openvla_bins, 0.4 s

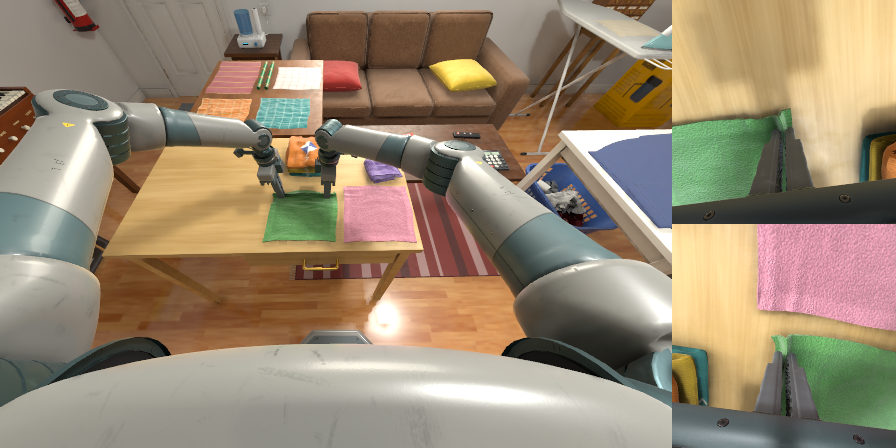R -34 -115 859, -7 53 84, 0 85 -53, 6. L -211 -116 859, 7 53 84, 0 -84 54, 5. Base. Head 0 57. Camera 1440, 0 -54 -84

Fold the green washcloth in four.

128 129 127 128 128 129 14 128 130 127 129 128 128 12 128 128 128 128 128
